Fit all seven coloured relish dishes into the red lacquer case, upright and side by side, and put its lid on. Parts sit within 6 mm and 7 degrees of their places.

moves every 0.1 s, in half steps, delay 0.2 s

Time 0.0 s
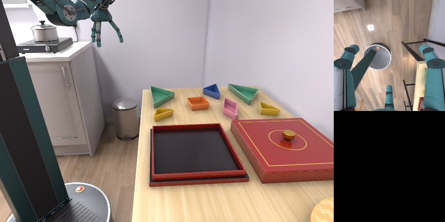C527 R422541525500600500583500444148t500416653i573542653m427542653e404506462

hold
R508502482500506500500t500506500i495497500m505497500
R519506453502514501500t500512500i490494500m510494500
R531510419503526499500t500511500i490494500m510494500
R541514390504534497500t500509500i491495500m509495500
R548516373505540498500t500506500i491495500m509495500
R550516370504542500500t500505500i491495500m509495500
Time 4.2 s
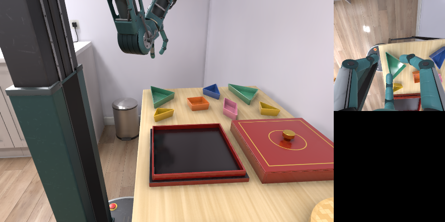C527 R486548486499600507586504449056t500463653i531518652m469518652e476524421

R483496497
hold
hold
hold
hold
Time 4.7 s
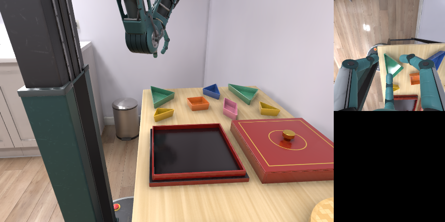C527 R486547488500600506588503452056t500463653i531518652m469518652e481523423

hold
hold
hold
hold
R506500497500502500500
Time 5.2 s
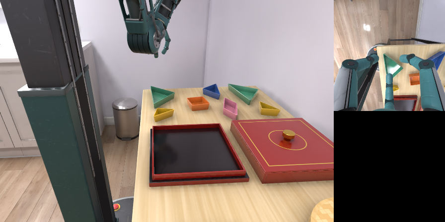C527 R487548488499600506588504453056t500463653i531518652m469518652e481523423

R530504483502510501500
R556510465502518501500
R581514445503528502500
R601514433503534502500
R611516424503538502500
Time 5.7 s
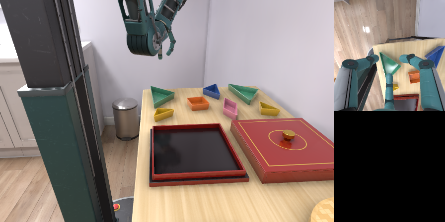C527 R495549483499600507583505445056t500463653i531518652m469518652e482524420

R616516423502540501500
R618518424502542501500
R617518426502540501500
R616520423503540502500
R616518423503540502500
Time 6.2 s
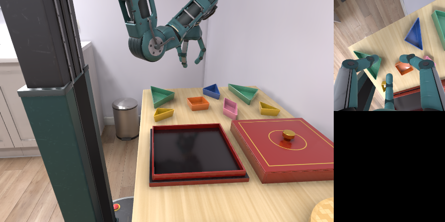C527 R524553464500599511559509420056t500463653i531518652m469518652e485526410

R617520421503540502500
R616520423502540501500
R616522423503542502500
R618524424503542502500
R616530423503542502500
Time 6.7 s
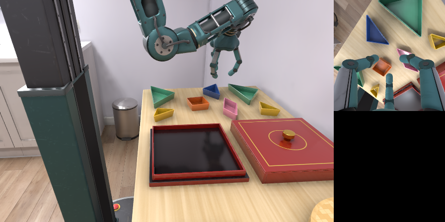C527 R553558444501599515527514405056t500463653i531518652m469518652e495524405

R614534424503542502500
R606542429505540503500
R594546438505538503500
R572542453503530502500
R549530470502522501500
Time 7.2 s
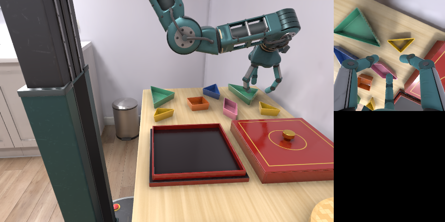C527 R582567425503598519491519402056t500463653i531518652m469518652e510518399

R526516487
R509506496498504499500
hold
hold
hold
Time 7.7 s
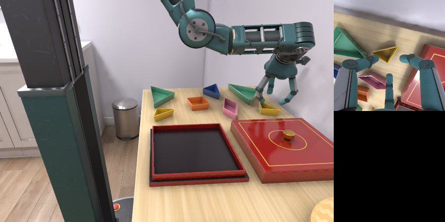C527 R590573419504598519477520405056t500463653i531518652m469518652e518513396

R500508500t500503500i498499500m502499500
R500518500t500505500i496497500m504497500
R500528500t500505500
R500532500498502499500t500505500i496498500m504497500
R500534500t500505500i496498500m504497500
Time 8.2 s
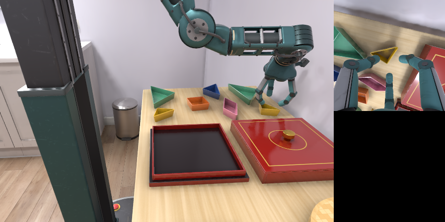C527 R590575419504598519477520405050t500467652i529517652m471517652e518513396

R500534500t500505500i496498500m504498500
R500530500t500505500i496498500m504497500
R500524500t500505500i496498500m504497500
R500518500t500505500i496498500m504497500
R500512500t500505500i496498500m504497500
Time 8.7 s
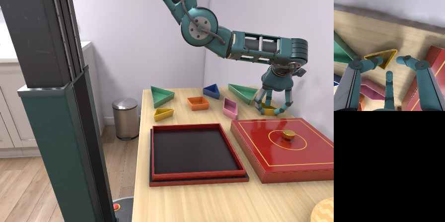C527 R590584419505598518477519405036t500474652i524514652m477513652e520512396

Rt500505500i496497500m504497500
Rt500505500i496497500m504497500
R500500500t500505500i496497500m505497500
Rt500505500i496497500m505497500
Rt500505500i495497500m505497500
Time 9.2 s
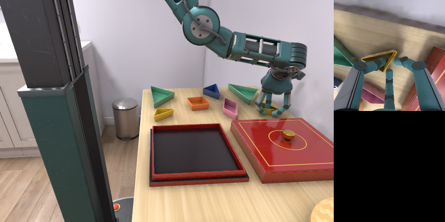C527 R590586419505598518477519405020t500483652i517510653m484509653e521512396

Rt500505500i495497500m505497500
Rt500505500i495497500m505497500
Rt500505500i495497500m505497500
Rt500500499i495497500m501499500
Rt500499499i494497499
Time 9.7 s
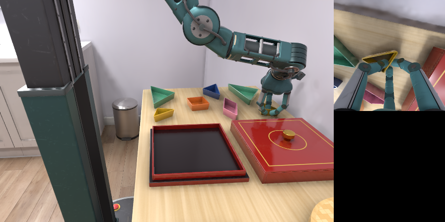C527 R590586419505598518477519405008t500489653i511507653m489506653e521512396

Ri494496499m500500499
Rt500509496i491495494m510494494
Rt500517492i485491489m518489488
Rt500522489i480488484m523487484
Rt500520489
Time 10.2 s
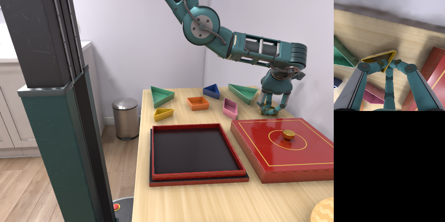C527 R590586419505598518477519405002t500488652i506504652m492504652e521512396

R500496500m520488486
R500488500i481488485m520488486
R500466500500498500500i481488485
R502446497500492500500
R508440486497470498500
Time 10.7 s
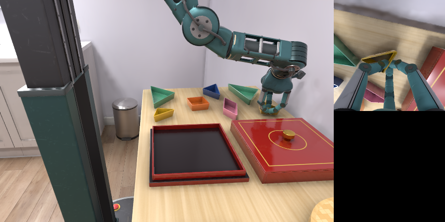C527 R590584419505598518477519405000t500490652i506503652m494504651e520512396

R516442475491446495500i480489485m520488485
R525446464488426493500
R527452456485414489500
R525462455482412488500
R519472458482420488500
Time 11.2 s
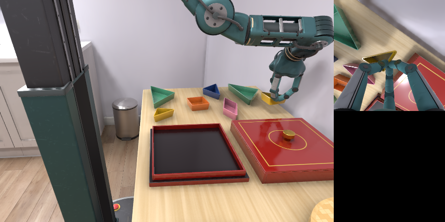C527 R594570413503599513519512403000t500489653i505503651m494503651e529505394

R511482467485438489500
R505488478490458492500
R504494489495478497500
R502498497498492499500
hold
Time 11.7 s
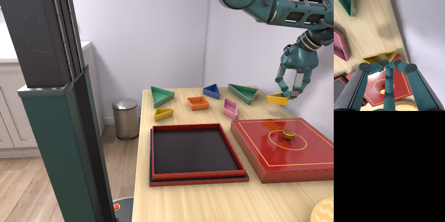C527 R598564404507600504569498427000t500489653i505503651m494503651e541491394

hold
B499500500
B492500500
B479500500
B463500502
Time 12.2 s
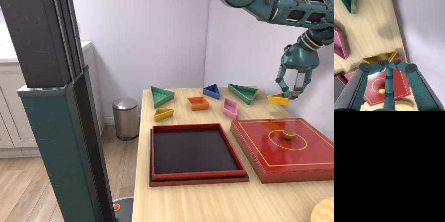C527 R598564404507600504570497428000t500489653i505503651m494503651e542490394

B451499505
B442499506
B439499504
B440499503
B447499502
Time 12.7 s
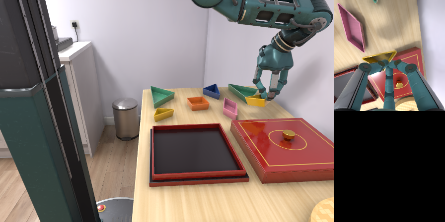C527 R575564402508600504569497428000t500489653i505503651m494503651e523490392

B456499501
B470499500
B485499500
hold
hold
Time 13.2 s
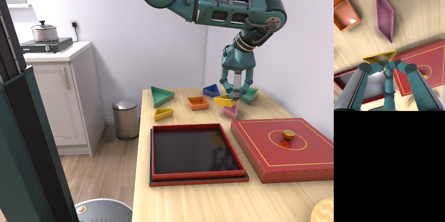C527 R551564401508600504570497429000t500489653i505503651m494503651e497490391

hold
hold
hold
hold
hold
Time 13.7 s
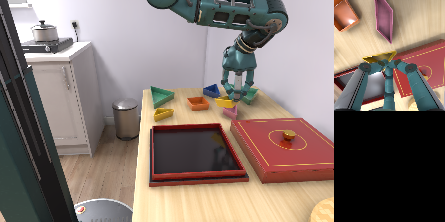C527 R553565401507600504570497429000t500489653i505503651m494503651e496490391

hold
hold
hold
R501496487495480497500 B500500500
R503494474488458493500
